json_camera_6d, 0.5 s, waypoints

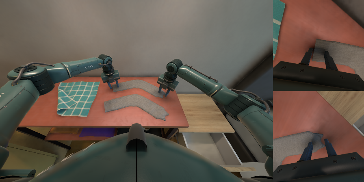R 180 11 617, -5 65 76, 78 50 -38, 40. L -163 -33 669, 6 66 75, 95 -27 16, 40. Base. Head 0 47. Camera 1265, 0 -68 -73
{"right": {"position": [0.180, 0.011, 0.617], "rotation": [0.629, -0.570, 0.529, 0.776, 0.505, -0.378], "gripper": 0.040}, "left": {"position": [-0.163, -0.033, 0.669], "rotation": [-0.302, -0.701, 0.646, 0.951, -0.267, 0.155], "gripper": 0.040}, "base": [0.000, 0.000, 0.000], "head": [0.000, 0.822]}

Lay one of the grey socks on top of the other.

{"right": {"position": [0.180, 0.020, 0.626], "rotation": [0.623, -0.575, 0.530, 0.780, 0.504, -0.371], "gripper": 0.040}, "left": {"position": [-0.163, -0.024, 0.678], "rotation": [-0.303, -0.702, 0.645, 0.951, -0.268, 0.156], "gripper": 0.040}, "base": [-0.001, 0.000, 0.000], "head": [0.000, 0.822]}
